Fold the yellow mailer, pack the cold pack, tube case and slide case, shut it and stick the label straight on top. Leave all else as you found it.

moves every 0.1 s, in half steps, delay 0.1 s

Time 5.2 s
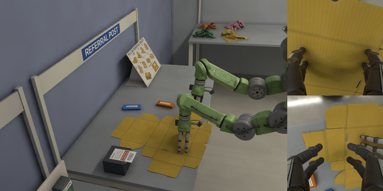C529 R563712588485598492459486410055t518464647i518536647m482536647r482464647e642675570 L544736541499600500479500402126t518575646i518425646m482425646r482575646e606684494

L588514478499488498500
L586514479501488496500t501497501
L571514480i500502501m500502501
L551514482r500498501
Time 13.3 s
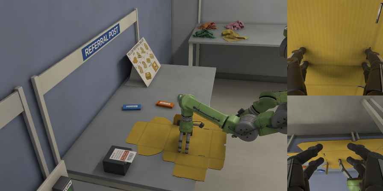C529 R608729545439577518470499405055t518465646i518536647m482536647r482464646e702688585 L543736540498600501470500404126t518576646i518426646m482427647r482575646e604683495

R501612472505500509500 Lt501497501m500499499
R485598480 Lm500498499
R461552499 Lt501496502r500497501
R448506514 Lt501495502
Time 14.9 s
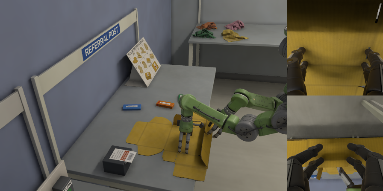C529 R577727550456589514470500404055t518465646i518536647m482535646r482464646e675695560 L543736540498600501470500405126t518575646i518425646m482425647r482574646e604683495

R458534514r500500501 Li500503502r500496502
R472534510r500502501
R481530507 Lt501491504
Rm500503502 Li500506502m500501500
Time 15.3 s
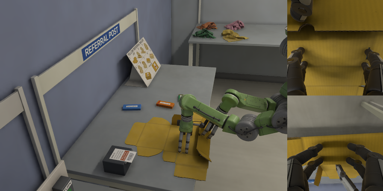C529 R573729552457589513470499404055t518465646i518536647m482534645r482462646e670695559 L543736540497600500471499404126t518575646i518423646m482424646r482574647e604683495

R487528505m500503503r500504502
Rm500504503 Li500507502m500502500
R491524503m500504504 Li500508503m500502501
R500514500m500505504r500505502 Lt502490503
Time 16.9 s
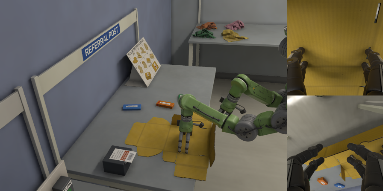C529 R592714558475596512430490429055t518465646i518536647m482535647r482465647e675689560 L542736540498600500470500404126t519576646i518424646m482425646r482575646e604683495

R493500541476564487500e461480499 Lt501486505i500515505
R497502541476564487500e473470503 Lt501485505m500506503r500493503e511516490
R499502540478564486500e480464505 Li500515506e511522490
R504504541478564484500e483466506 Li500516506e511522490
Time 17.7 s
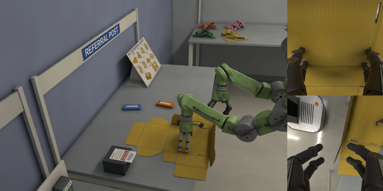C529 R594716574497600491401498514055t518465646i518536647m482535646r482465647e666678562 L543736540498600501470500404126t518576646i518424646m482425646r482575646e604684495

R478574510 Le511512490
R472586505 Lt501482506i500518505m500507502
R467574507503488501500
R453540510502456506500 Lt501481506r500491503
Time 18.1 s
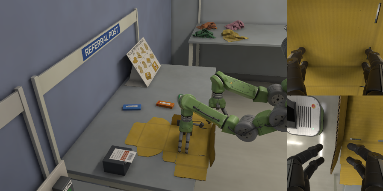C529 R589732576498599490401499513055t518465646i518536647m482535646r482465647e663684562 L543736541498600500470500404126t518576646i518424646m482425646r482575646e604684495

R442506510503426509500 Li500519506
R449488501503412509500
R462484488503408509500 Lt501480506
R469486477503410509500 Li500520506
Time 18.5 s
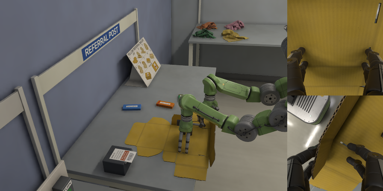C529 R579731576497599490412493453055t518465646i518536647m482535646r482464647e654681564 L543736541498600500470500404126t519576646i518424646m482425646r482575646e604683495

R471486472503414509500 Lt501479505r500491503
R474490467503420508500 Lm500508503
R474496462501432508500 Li500521506
R472504463500452506500r500502499 Lt501479506i500521507r500490504
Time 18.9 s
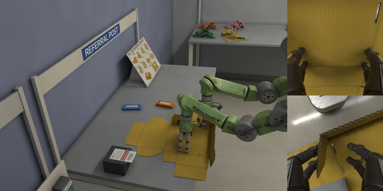C529 R574729569497599490454490412055t518465646i518536647m482535646r482463647e650679563 L543736540498600500470500404126t519574646i518424646m482425646r482575646e604683495

R469510466501470504500r500503499 Lt501480505i500522507r500490503
R469508466501484502500r500502500
R472500461500492500500t500502500r500500501
R479500457500496500500r500499500 Li500523507m500508504r500490504
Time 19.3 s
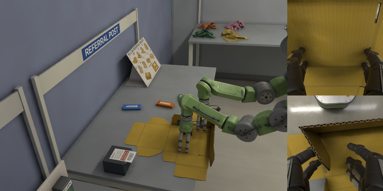C529 R568729561497600491469490406057t518463647i518536647m482535646r482465647e645678562 L542736540498600501470500404126t519574646i518424646m482425646r482574646e604684495

R489502455498498501500t500503500
R499504460498498501500 Li500524507m500509504
R507506470500498500500t500503500 Lt500481505
R508506480500496500500 Li500524507m500509503
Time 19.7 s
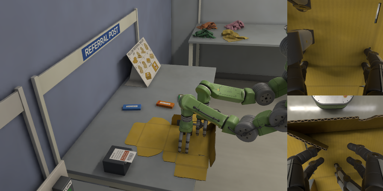C529 R568730553497600491471490405055t518464647i518536647m482535646r482465646e645679559 L542736540498600501470500404126t519573647i518424646m482426647r482574646e605684495

R507506489
Li500525507
Lr500489504
Lt500482506
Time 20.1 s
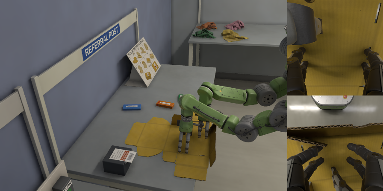C529 R569730551497599490472490405054t518465647i518536647m482535646r482464646e646679559 L543736540498600501470500404126t519574647i518425646m482426647r482575647e605684495

hold
R498502501500498500500 Li500526506m500509502
Rt500499500m500501500r500499500
R493500509t500493500i500506500m500506500r500494500
R484500522t500485500i500512500m500512500r500488500 Lt501481505
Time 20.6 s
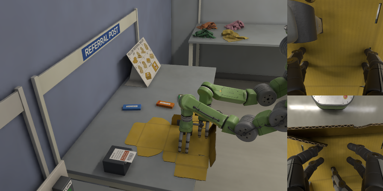C529 R569730552497599490473490404057t518464647i518537647m482537646r482463646e646679559 L543736541498600501471500404126t518574647i518425646m482427646r482575646e604684495

R481502543t500478499i500516500m500516500r500484500 Lm500508503
R482502559t500475498i500518500m500518500r500482500
R493502566t500481499i500518500m500518500r500482500 Li500526507r500488504
R506502568t500485500i500518500m500518500r500482500 L514544491t500485504i500522506r500489503
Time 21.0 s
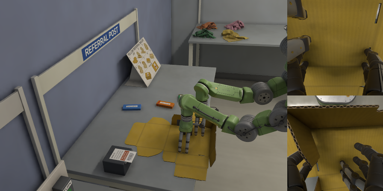C529 R566730562497599490473489404100t518438646i518555647m482555647r482445647e643678561 L543736541498600501471500404126t519574647i518425646m482426646r482575647e604684495

R514502548502500499500t500489501i500516500m500516500r500484500 L508504493t500489501i500513502m500509501r500490501
R516502522506500498500t500495501 L502448493t500487500i500515501m500513500r500487500
R517502507508500497500 L495404498t500495499m500511499r500490499
R520502502506500500500i500501500m500501500r500499500 L499386498t500509499i500507499m500509499r500491499
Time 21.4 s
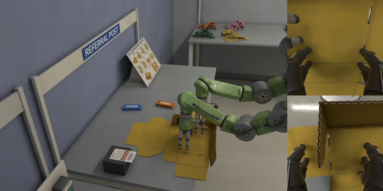C529 R569731571498600493473492404126t518426647i518574647m482574647r482426647e646678564 L542726540500600500470500405106t518562647i518440648m482439647r482562647e603681496

R522506501506498500500 L518420483502480499500i500509499m500511500r500489500
R518510502506498498500 L534464463503450497500i500510499m500512500r500488500
R511514501506500498500 L541492448502434493500i500511500m500512500r500488500
R504518499508500497500 L542500443502430493500i500512500m500512500r500489500
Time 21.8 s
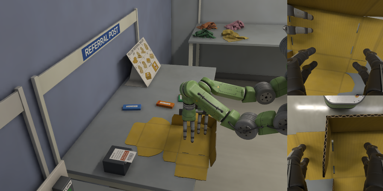C529 R572732571499600496473496404126t518426647i518574647m482574647r482426647e649679563 L546715535501600502494502400107t518572647i518449647m482450647r482550647e604679494

R501516497 L544500443502430495500i500512500m500512500r500488500
R502512499504500499500 L547500439502430495500t500494501i500503500m500503500r500497500
R506518498 L550500436502430493500t500473502i500524496m500524495r500475495
R511532496 L554498435502430493500t500492499i500503500m500503500r500497500
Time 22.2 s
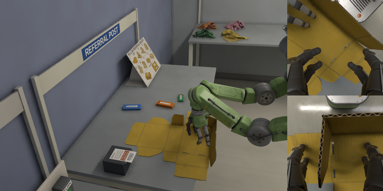C529 R572736571500600500474500404126t518426647i518574647m482574647r482426646e649680562 L557715520503600506551504414083t518563649i518464646m482465646r482535646e617681481

R514534497 L556500434502430493500t500495498i500501500r500500501
R512534498 L556502434502430493500t500497498m500492502r500508502
Ri500499500 L556502436502436495500t500488499r500503500
R512534498 L557504440501446496500t500484500
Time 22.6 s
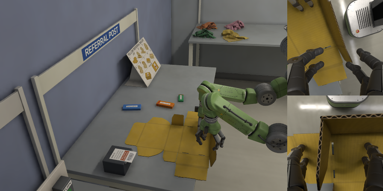C529 R572736571499600500474500404126t518425646i518574647m482574647r482425646e649680562 L568714508503600510584503445073t518554647i518466646m482465647r482535647e628681473

Rt501502501 L536528462501464496500t500485500
Rr500502501 L501562489t500495500i500506499m500507499r500494499
Rt501503501 L479582505t500482497i500527493m500528492r500472493
L474584509t500497500i500498500m500499500r500501500
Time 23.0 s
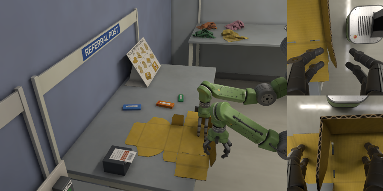C529 R572736571499600500474500404126t518425646i518575646m482574647r482425646e649681562 L572726501503599511593502464047t518536646i518474645m482474645r482526645e637690468

L464556512499526503500t500499501
Rt501504502i500498501 L448516516500560506500t500505501i500485503m500484503
Rr500502501 L450492521503582509500r500507501
Rr500503501 L467484526504590511500
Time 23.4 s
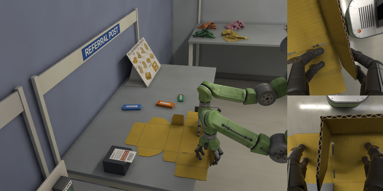C529 R572736571499600500474500404126t518425646i518575646m482574647r482425646e649681562 L563732505503599510573505432054t518536647i518465646m482465646r482535646e629692471

L481484532502592512500
Rt500505502 L490484537501590510500
Ri500497502 L495486540503582508500
L499490545503574508500r500498500
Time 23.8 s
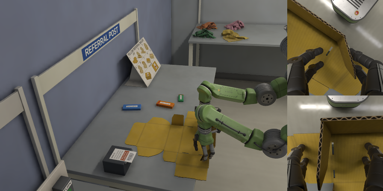C529 R572736571499600500474500404126t518425646i518575646m482574646r482426646e649681562 L560729512503599510515510402055t518536647i518465646m482465646r482538647e625688475

Rt501505502 L497500546502558506500r500497500
L494508544501540504500
L492508545501522504500r500497500
Rt501506502 L493500547501510502500
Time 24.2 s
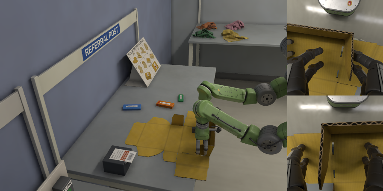C529 R572736571499600500474500404126t518425646i518575646m482574646r482426646e649680562 L559729521503599510483510402055t518536647i518465646m482465646r482536647e622687478

Ri500496501 L501498546502504499500
L510500547502504499500t500497500r500500499
Rm500499500 L518502540r500501500
R512534498499500498500 L522502528501502502500t500497500r500501500
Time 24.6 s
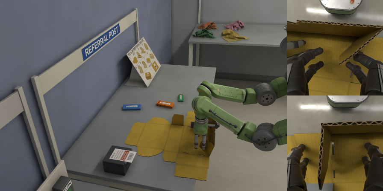C529 R572736571499600500474500404126t518425646i518575646m482574646r482426646e649680562 L561729531503599510479511403056t518537647i518465646m482465646r482535646e620686483

Ri500495502 L520504516501504502500t500497500
Rt500507503r500503502 L516504509500504500500
Ri500495503 L510504505
Ri500494503
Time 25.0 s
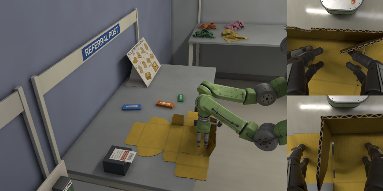C529 R572736571499600501474500404126t518425646i518575646m482575646r482426647e649680562 L565730534502599510476510403054t518535647i518465646m482465646r482535647e622687483

Rm500498501
Rr500503501
Lt500499499
hold
Ri500493503m500498501
Rt501507502 L499502503
